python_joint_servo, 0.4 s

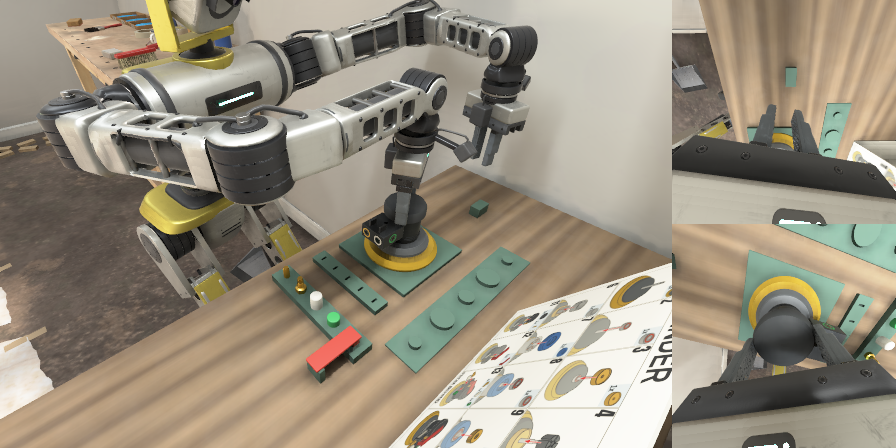R joints 94 -10 -89 73 -86 92 -117, 395 132 897, 0 1 -100, 33 -94 -1, 78. L joints 113 61 -109 95 101 -91 -81, 453 334 931, 0 0 -100, 91 -41 0, 23. Torso joints 320. Base. Camera 639 -371 1289, -50 60 -63, 78 63 -1
right.servo_j([1.644, -0.171, -1.547, 1.270, -1.501, 1.598, -2.038])
right.gripper.move(0.078)
left.servo_j([1.980, 1.062, -1.898, 1.667, 1.767, -1.590, -1.415])
left.gripper.move(0.023)
torso.move(0.320)
base.move(0.000, 0.000, 0.000)

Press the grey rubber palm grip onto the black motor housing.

right.servo_j([1.630, -0.172, -1.559, 1.267, -1.510, 1.585, -2.041])
right.gripper.move(0.067)
left.servo_j([1.978, 1.060, -1.898, 1.663, 1.767, -1.589, -1.417])
